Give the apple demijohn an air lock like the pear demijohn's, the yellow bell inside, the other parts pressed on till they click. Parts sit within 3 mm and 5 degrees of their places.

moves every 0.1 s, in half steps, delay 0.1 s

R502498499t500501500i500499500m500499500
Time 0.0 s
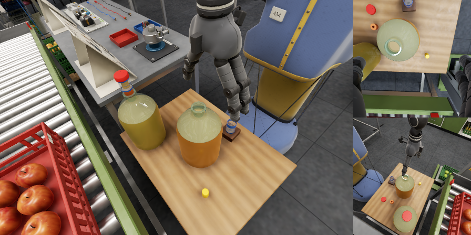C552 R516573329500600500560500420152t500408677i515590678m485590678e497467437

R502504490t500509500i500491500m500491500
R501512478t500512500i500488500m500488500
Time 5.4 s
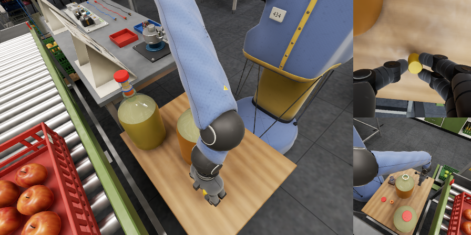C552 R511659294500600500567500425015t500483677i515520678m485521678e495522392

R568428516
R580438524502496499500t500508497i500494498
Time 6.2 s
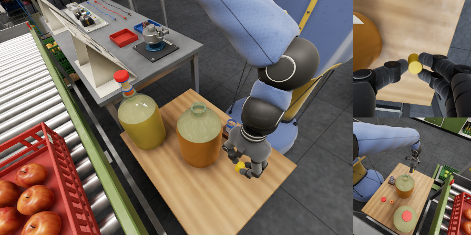C552 R541635309499600499569500428015t500483676i515520678m485521678e497503399

R532480599502498499500e468478551
R519490603502496499500e461486556
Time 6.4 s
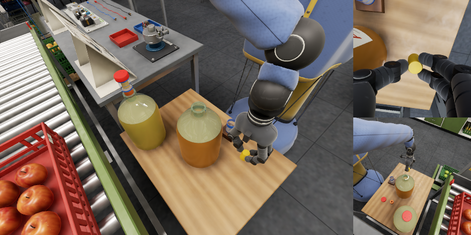C552 R546632319499600499570500429015t500483676i515520678m485521678e495499404

R507498606e458492560
R498508606e456500558
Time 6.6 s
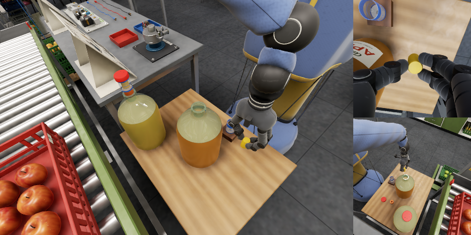C552 R548631330499600499571500430015t500483676i515520678m485521678e492497410

R492516602504498498500e455506557
R490522592e457512551
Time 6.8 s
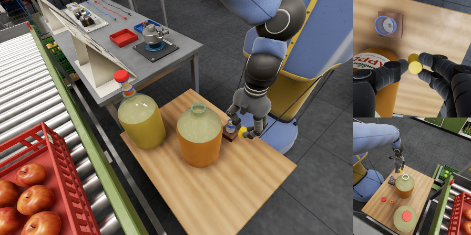C552 R548632341499600499572500430015t500483676i515520678m485521678e487496417

R488526577502498499500e464514544
R491526554
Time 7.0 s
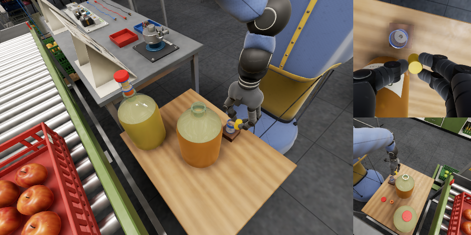C552 R547634351500600499572500431015t500483676i515520678m485521678e483497422

R494522531
R497512514
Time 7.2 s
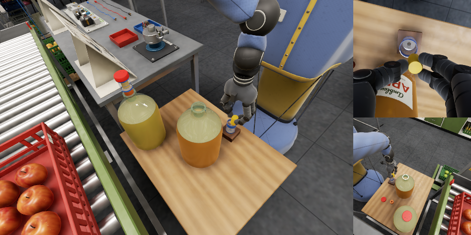C552 R546637358500600499573499431015t500483676i515520678m485521678e480498426

R500504504
hold
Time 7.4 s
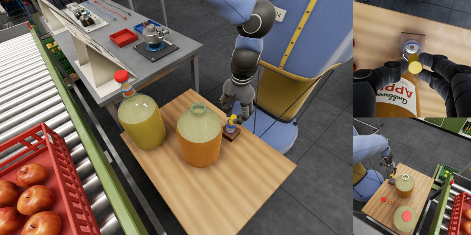C552 R545639359500600500573500431015t500483676i515520678m485521678e479499427

hold
R505500507t500508497m500493498
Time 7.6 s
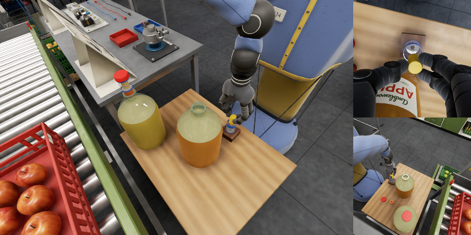C552 R545639360500600500573500431015t500483676i515520678m485521678e479499427

R507502512t500506498i500495498m500494498
R507506510t500504499i500496499m500496499
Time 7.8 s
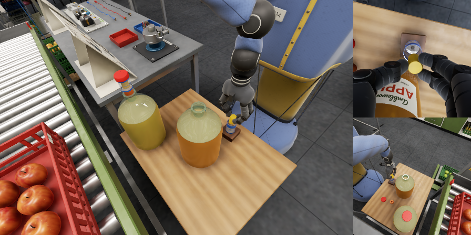C552 R545640360500600500573500431015t500483676i515520678m485521678e479500427

R505510507t500503499i500497499
R503518503t500503499i500498499m500497499
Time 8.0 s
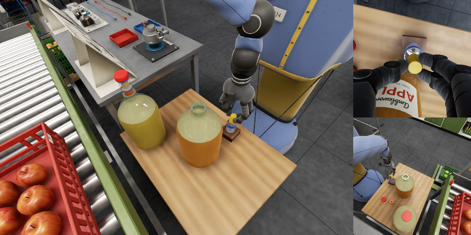C552 R546640361500600500573500431015t500483677i515520678m485521678e478500427

R503522501t500503499
R502520499t500503499m500498499
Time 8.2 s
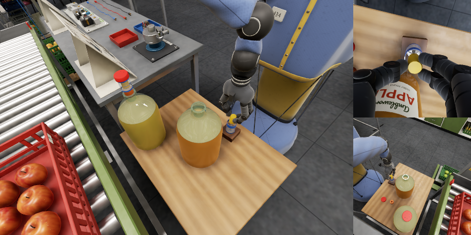C552 R546642362500600500573500431016t500482677i515520678m485521678e478502426

R502516499
R503512501t500502499
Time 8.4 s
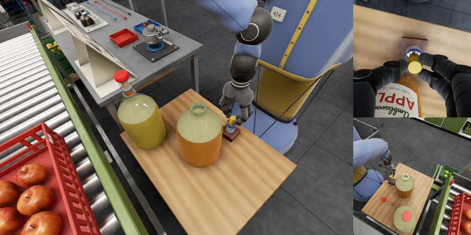C552 R546645362500600500573500431016t500482677i515520678m485521678e477504425

R503508501i500499500m500498500e499502498
Re501502497
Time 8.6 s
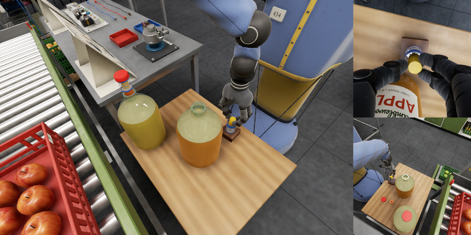C552 R546646362500600500573500431016t500482677i515520678m485522678e477505424

R504498498
hold
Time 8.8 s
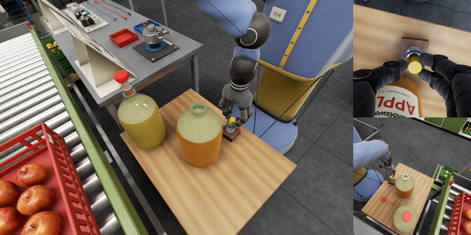C552 R546647362500600500573500431017t500482677i515520678m485522678e477504424

hold
Rt500502500
Rt500501500i500499500m500499500
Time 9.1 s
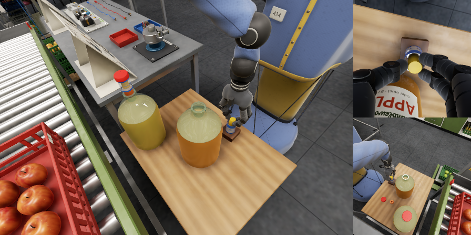C552 R546647362500600500573500431017t500482677i515521678m485522678e477505424

Rt500499500i500501500m500501500
Rt500498500i500502500m500502500
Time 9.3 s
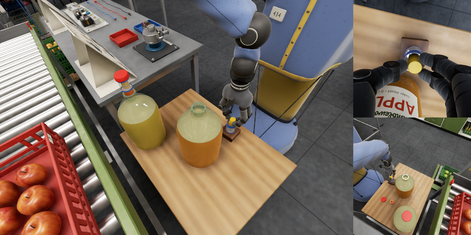C552 R546647362500600500573500431017t500481677i515521678m485522678e477505424

Rt500496500i500504500m500504500
Rt500495500i500505500m500505500
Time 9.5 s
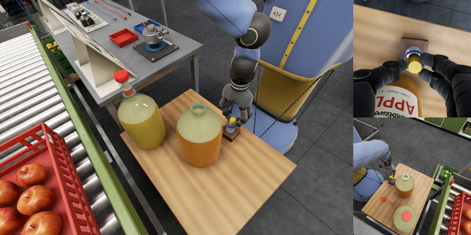C552 R546647362500600500573500431019t500480677i515521678m485523679e477505424

Rt500491500i500506500m500506500
Ri500504500m500502500
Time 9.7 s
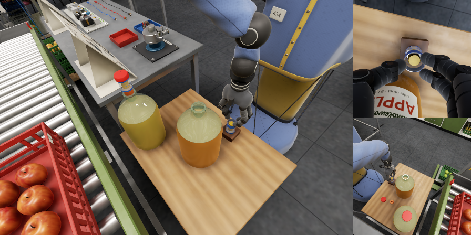C552 R546647362500600500573500431024t500478677i515524678m485525679e477505424

Ri500502500
hold
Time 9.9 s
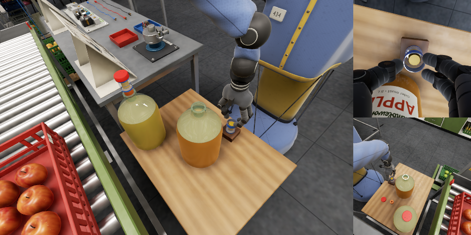C552 R546647362500600500573500431033t500472677i515527678m485528679e477505424

hold
hold
R502482499t500493500i500507500m500507500
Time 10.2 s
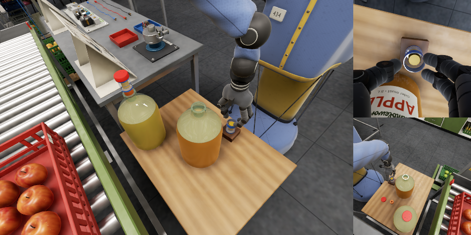C552 R546647362500600500573500431034t500471677i515528678m485527679e477505424

R499466503t500485500i500516500m500516500
R490456513t500483500i500517500m500517500
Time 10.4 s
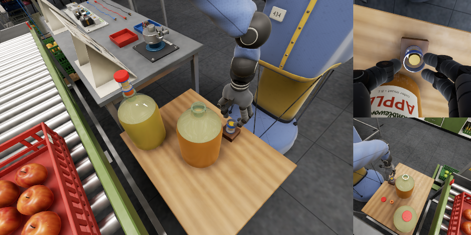C552 R546646362500600500573500431036t500470677i515528678m485528679e477504424

R475458524500498500500t500488499e489470550
R455470541500496500500e478478570
